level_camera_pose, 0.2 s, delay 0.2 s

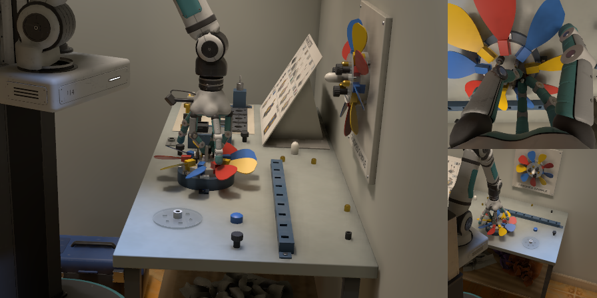R -18 537 1657, 0 100 0, 84 0 54, 10, tips 0 -13 146, 90 -29 145, 8 10 146, -7 10 146, -89 -29 145. Camera 614, 1 31 95, 100 -3 0
R495634664500600500584500554010t500500500i500500500m500500500r500500500l500500500

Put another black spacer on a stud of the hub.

R495634664500600500584500554017t500495500i504499498m502504500r496504500l496498498
